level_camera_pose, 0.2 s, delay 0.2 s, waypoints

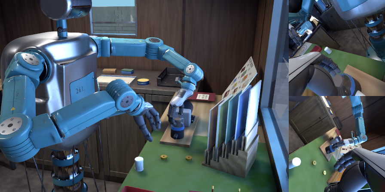R 20 418 839, 37 93 4, 29 -16 94, 50, tips 15 15 124, 21 79 125, 4 80 125. L 135 507 1134, 0 100 1, 63 -1 77, 45, tips 20 -17 124, 22 -76 125, 5 -79 125. Base. Camera 602, -1 33 94, 100 2 0
R505605460537593504529484594050t500500500i500500500m500500500 L534627534500600501563499577045t500500500i500500500m500500500 B500500500

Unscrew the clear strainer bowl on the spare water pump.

R505605460538593504530483594050 L535627533501600500502500600030t496473493i498520496m500512498
